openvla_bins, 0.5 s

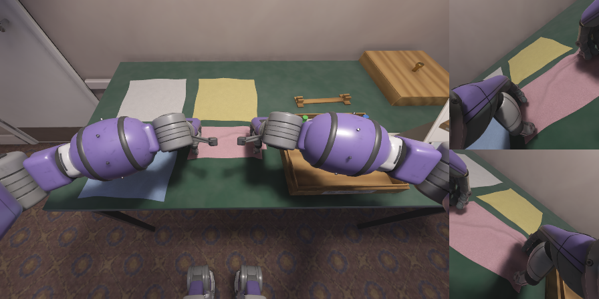R 101 -22 580, 0 53 85, -2 -85 53, 46, tips 15 16 124, 21 78 125, 4 77 126, -13 78 122. L -93 -20 579, 0 53 85, 1 85 -53, 46, tips 15 -16 125, 21 -77 126, 4 -77 125, -13 -78 121. Base. Head 0 58. Camera 1296, 0 -53 -85

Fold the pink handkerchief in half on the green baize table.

128 131 132 128 128 128 124 128 128 128 128 128 128 128 128 128 128 128 128 128 130 133 128 128 128 124 128 128 128 128 128 128 128 128 128 128 128 128 128 128 128 128 128
